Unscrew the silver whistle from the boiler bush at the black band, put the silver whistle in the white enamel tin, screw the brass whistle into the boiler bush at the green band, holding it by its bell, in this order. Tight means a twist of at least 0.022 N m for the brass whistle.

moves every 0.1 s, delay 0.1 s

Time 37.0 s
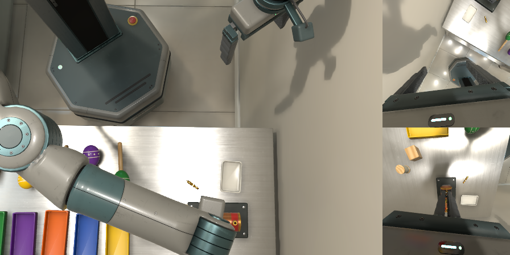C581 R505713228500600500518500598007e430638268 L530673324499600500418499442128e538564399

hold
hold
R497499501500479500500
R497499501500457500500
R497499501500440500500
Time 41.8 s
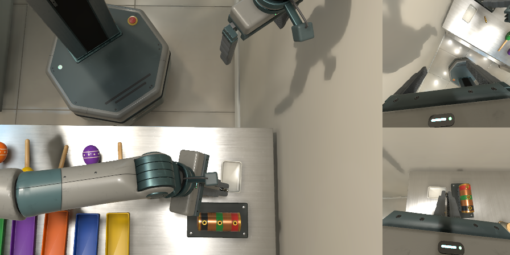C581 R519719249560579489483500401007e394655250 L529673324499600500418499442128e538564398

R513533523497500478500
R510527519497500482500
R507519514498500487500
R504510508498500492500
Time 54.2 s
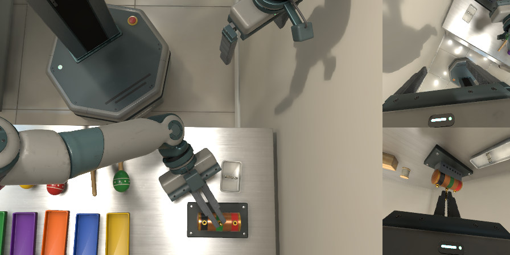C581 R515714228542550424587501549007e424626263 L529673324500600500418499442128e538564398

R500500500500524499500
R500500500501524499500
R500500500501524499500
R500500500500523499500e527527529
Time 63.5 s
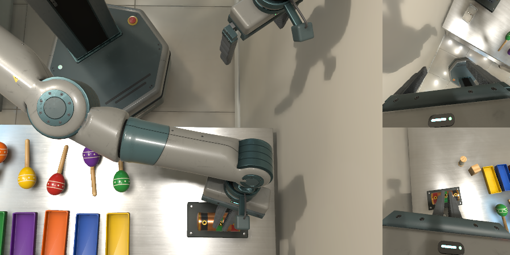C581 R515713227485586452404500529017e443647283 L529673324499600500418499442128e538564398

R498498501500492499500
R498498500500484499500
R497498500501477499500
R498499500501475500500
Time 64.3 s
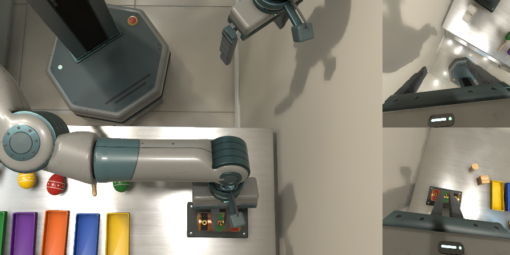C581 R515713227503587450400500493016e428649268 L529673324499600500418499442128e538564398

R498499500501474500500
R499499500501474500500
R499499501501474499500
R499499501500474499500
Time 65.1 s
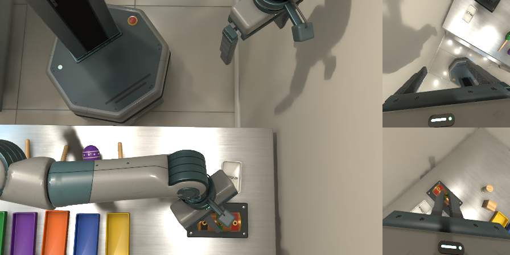C581 R516713227532587462424500435016e408650255 L529673324499600500418499442128e538564398

R499498500500474499500
R499498501501474499500
R499499501501474499500
R499499501500474500500
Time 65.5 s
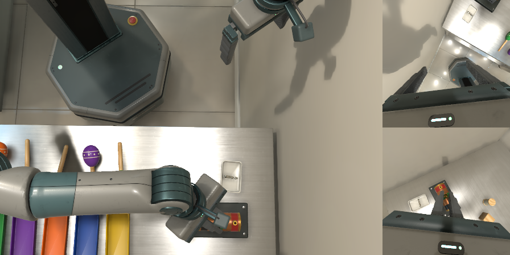C581 R516713227542587473446500416016e401650252 L529673324499600500418499442128e538564398

R499499501500474500500
R499498501500474500500
R499498501500474499500
R498498501500474499500
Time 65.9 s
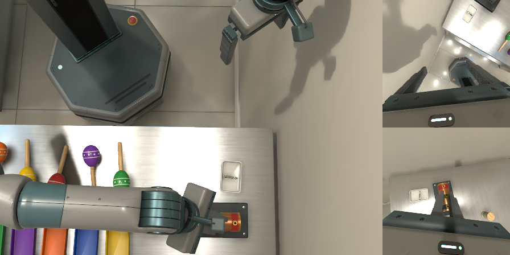C581 R516713227548587487473500404016e399651251 L529673324499600500418499442128e538564398

R499499501500474499500
R499499502500474500500
R499499502500474500500
R499499502500474500500
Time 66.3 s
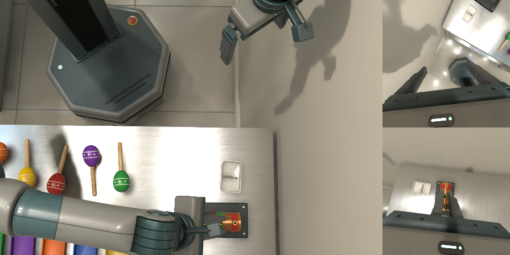C581 R516713227550587502503500400016e401652252 L529673324500600500418499442128e538564398

R499499502500474500500
R498499502500474500500
R498498502500474500500
R498499502499474500500
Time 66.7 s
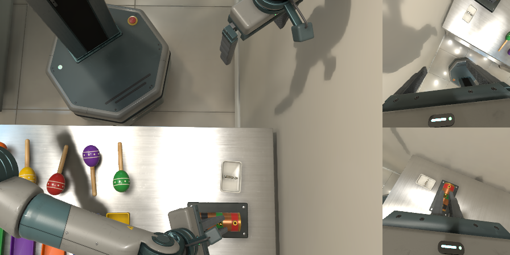C581 R516713228547587516532501405016e409651256 L529673324500600500418499442128e538564398

R498499502499481499500
hold
hold
R498498501500499500484
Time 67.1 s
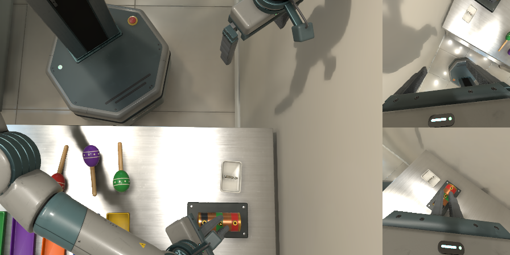C581 R516713228543586525550500414016e416649259 L530673324499600500418499442128e538564398

R498498501
hold
hold
R499498500499501500500
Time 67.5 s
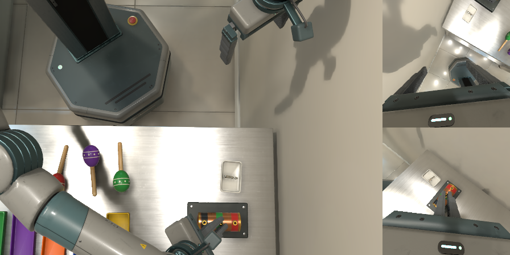C581 R516713228543587526551500414007e417649260 L529673324500600500418499442128e538564398

R499498500499508500500
R499498500499516500500
R499498500500523500500
R499498500500525499500
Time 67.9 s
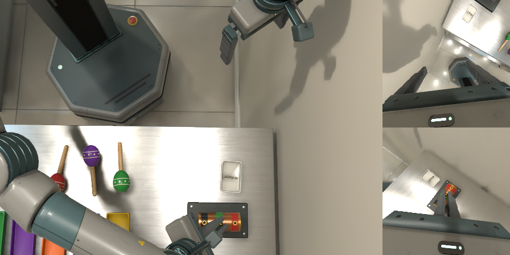C581 R516713228544587522545500411007e413650258 L529673324499600500418499442128e538564398

R499498500501526499500
R499498500501526499500
R499498500501526500500
R499498500500526500500
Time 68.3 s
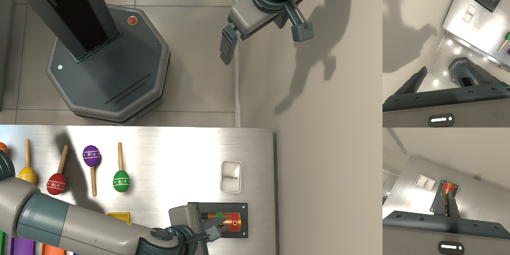C581 R516713228549587509518500402007e403652253 L529673324499600500418499442128e538564398

R499498500500526500500
R499498500500526499500
R499498500501526499500
R499498500501526499500
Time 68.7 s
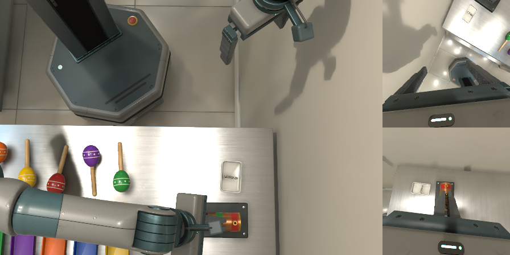C581 R516713228549587491484499401007e399650251 L529673324499600500418499442128e538564398

R499498500501526500500
R499498500500526500500
R498498500500526500500
R498498500500526499500
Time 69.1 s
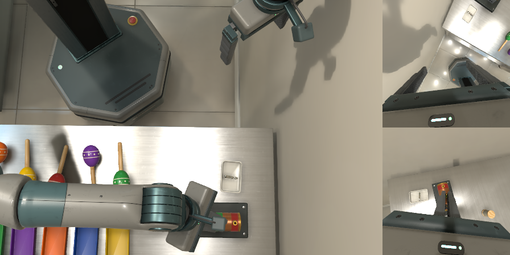C581 R516713227544587478456499410007e401649252 L529673324499600500418499442128e538564398

R498498500501526499500
R498499500501526499500
R498499500500526500500
R498499500500526500500
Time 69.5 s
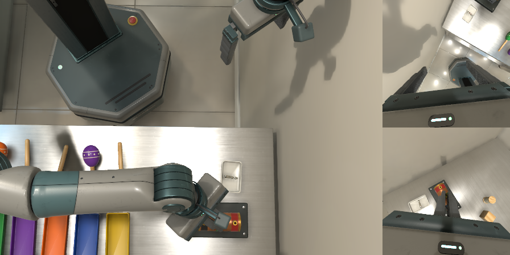C581 R516713227536587466431500428007e407649254 L529673324499600500418499442128e538564398

R498499500500526500500
R498499500500526499500
R498499500500525499500
R498499500500525499500
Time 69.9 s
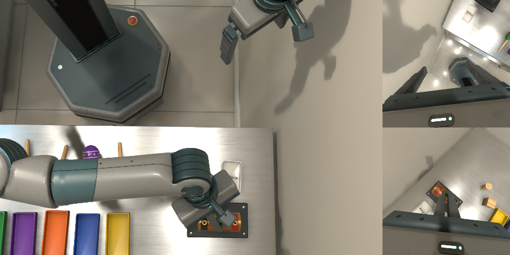C581 R515713227526587457415499448007e413649257 L529673324499600500418499442128e538564398

R498499500500526500500
R498499500500526500500
R498499500500526500500
R498499501500525499500
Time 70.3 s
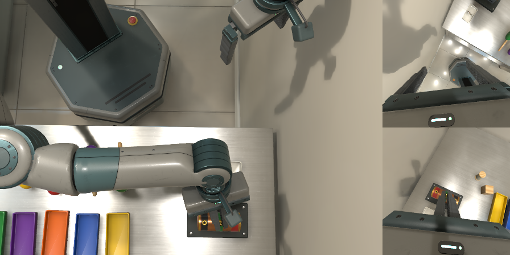C581 R515713227510587451402499479007e424648265 L529673324500600500418499442128e538564398

R498499501500526499500
R498499501500526499500
R498499500500526499500
R498499500500524500500
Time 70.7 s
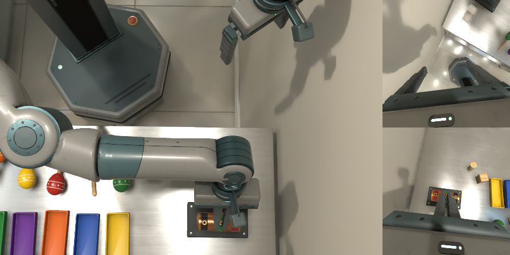C581 R515713227495587450400500509007e435647275 L529673324500600500418499442128e538564398

R498499501500518499500
hold
hold
hold
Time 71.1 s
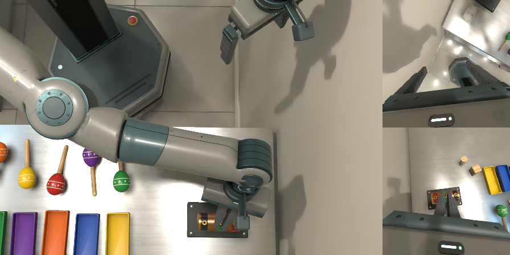C581 R515713227486587452404500528007e442646283 L530673324499600500418499442128e538564398

hold
hold
R498499501500500500510
R498499501500500500509
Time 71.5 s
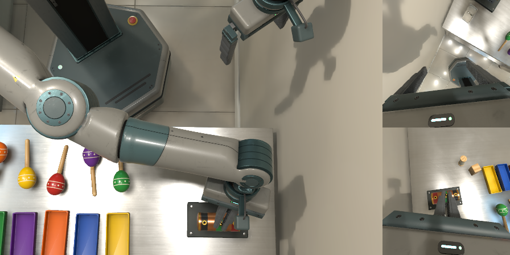C581 R515713227486587452404500528007e442646283 L529673324499600500418499442128e538564398

hold
hold
R498499500500496500500
R498499500500488500500
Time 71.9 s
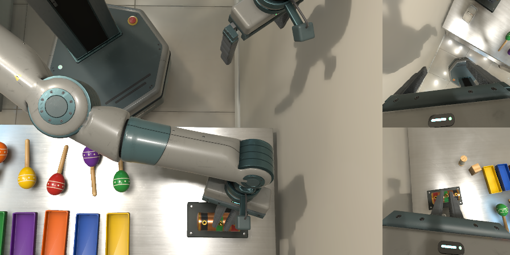C581 R515713227486587452404500528016e442646283 L530673324499600500418499442128e538563398

R498499500500480500500
R497499501500476499500
R497498501500474499500
R498498501501474499500
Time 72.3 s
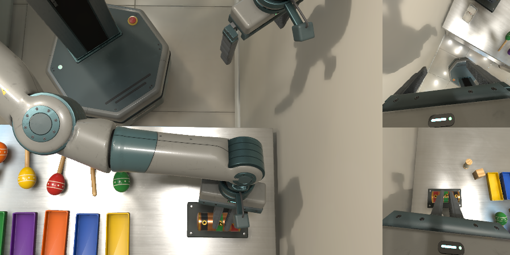C581 R515713227496586450400500508016e432648271 L529673324499600500418499442128e538563398

R499498501501474500500
R500499501501474500500
R499499501500474500500
R499499501500474500500
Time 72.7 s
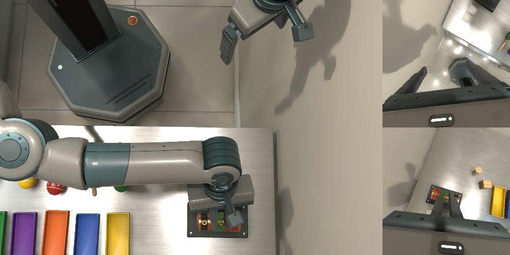C581 R515713227509587451402500481016e424648265 L529673324499600500418499442128e538564398

R498499501500474500500
R499499501501474500500
R499499501500474499500
R499499501500474499500
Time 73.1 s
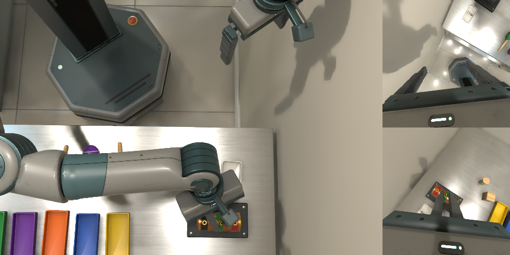C581 R515713227523587455412499453016e415649258 L529673324499600500418499442128e538564398

R499499501500474499500
R499499500501474500500
R499499501501474500500
R499499501500474500500
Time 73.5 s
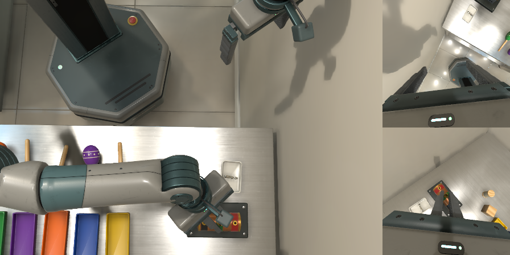C581 R516713227536587466432500427016e405649253 L529673324499600500418499442128e538564398

R498499501500474499500
R499498501500474499500
R499498501500474499500
R499498501500474500500
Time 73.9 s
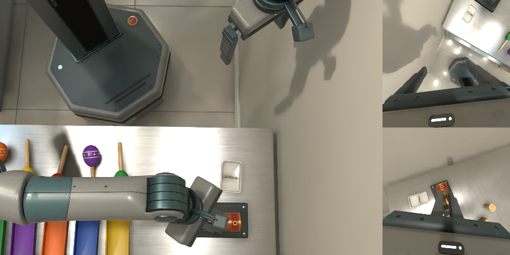C581 R516713227545587478456500410016e400649251 L529673324499600500418499442128e538564398

R499499501500474500500
R499499501500474500500
R499499501500474499500
R499498501500474499500
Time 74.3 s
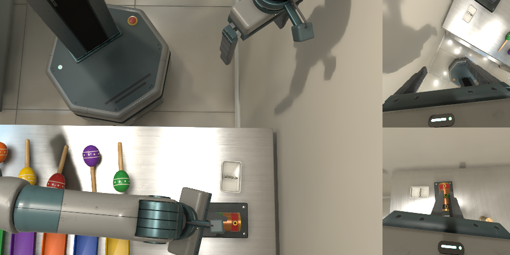C581 R516713227549587492485500401016e399650251 L529673324499600500418499442128e538564398

R498498502500474500500
R499498502500474500500
R499499502500474500500
R499499502500474500500
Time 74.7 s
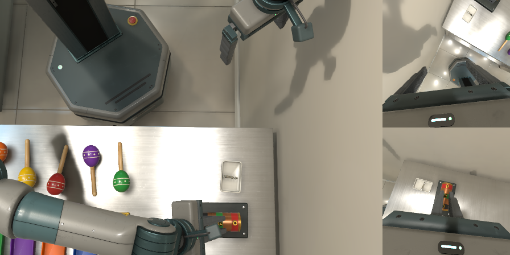C581 R516713228549587507514500401016e403651253 L529673324500600500418499442128e538564398

R498499502500474500500
R498499502500474500500
R498499502500478500500
R498499502499485500500
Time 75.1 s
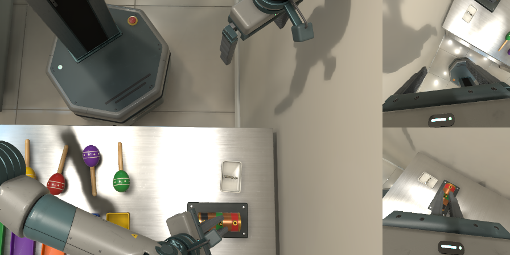C581 R516713228545587522543501410016e414650258 L529673324500600500418499442128e538564398

hold
R498498502
R498498501500500500484
hold
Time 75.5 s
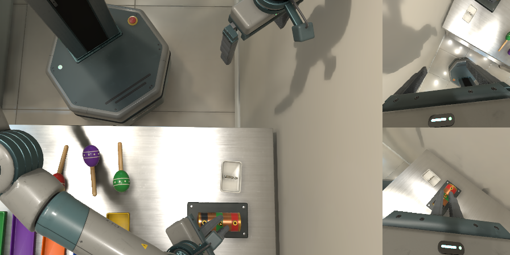C581 R516713228543587526551500414016e417649260 L530673324499600500418499442128e538564398

hold
hold
R498499500500504499500
R498499500499512499500
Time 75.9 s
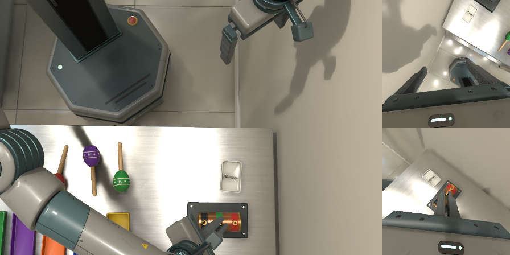C581 R516713228542587526551501414007e417649260 L529673324499600500418499442128e538564398

R498499500500520499500
R498499500500525499500
R498499500501526500500
R498499500500526500500
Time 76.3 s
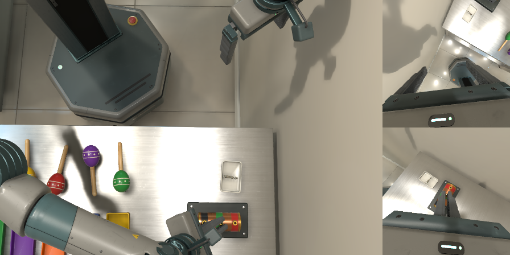C581 R516713228547587516532500405007e405651254 L529673324499600500418499442128e538564398

R499499500501526500500
R498499500501526500500
R498499500501526500500
R498499500500526500500
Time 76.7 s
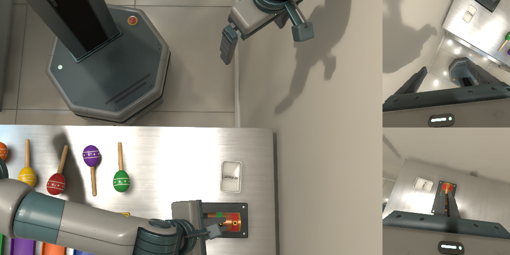C581 R516713228550587501502500400007e400650251 L529673324499600500418499442128e538564398

R498499500500526500500
R498499500501526500500
R498499500501526500500
R498499500501526500500
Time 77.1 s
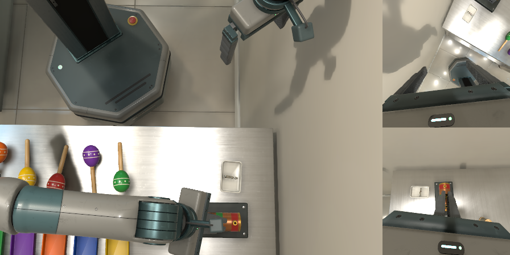C581 R516713227548587486473499404007e399648251 L529673324499600500418499442128e538564398

R498499500501526500500
R498499500501525500500
R498499500500525500500
R498499500500526500500
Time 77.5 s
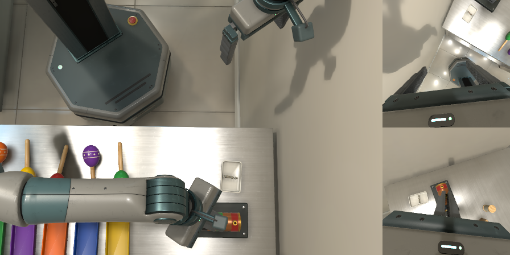C581 R516713227542587473446500416007e403647252 L529673324499600500418499442128e538564398

R498499500500526499500
R498499500501526499500
R498499501501526499500
R498499501500526500500
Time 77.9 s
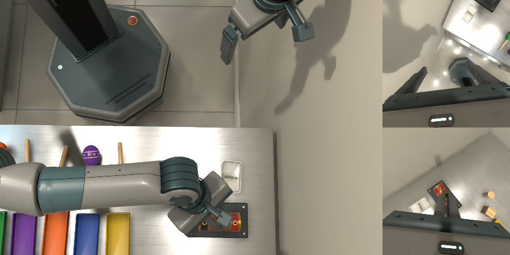C581 R516713227532587462423500436007e410647255 L530673324499600500418499442128e538564398

R498499501500526500500
R498499501500525500500
R498499501500525499500
R498499501500525499500
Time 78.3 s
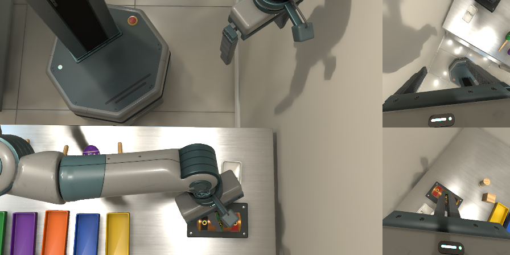C581 R515713227519587454408499461007e418647261 L530673324499600500418499442128e538564398

R498499501500526499500
R498499501501526500500
R498499501500526500500
R498499501500526500500
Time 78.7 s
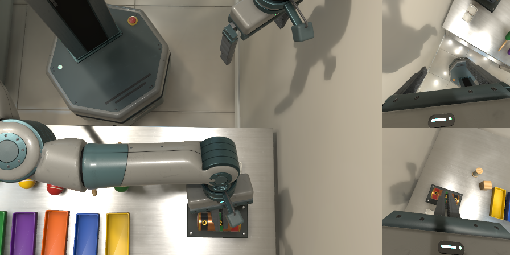C581 R515713227505587450401499490007e428647268 L529673324500600500418499442128e538564398

R498499501500525499500
R498500501500525499500
R498500501500522499500
hold
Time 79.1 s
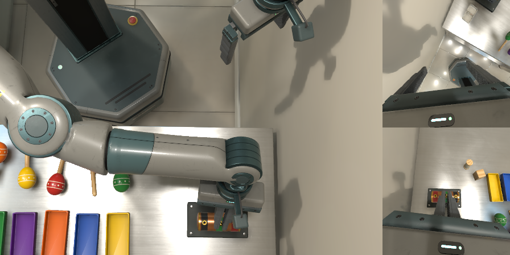C581 R515713227490587451402499519007e440646280 L529673324500600500418499442128e538564398

hold
hold
hold
hold
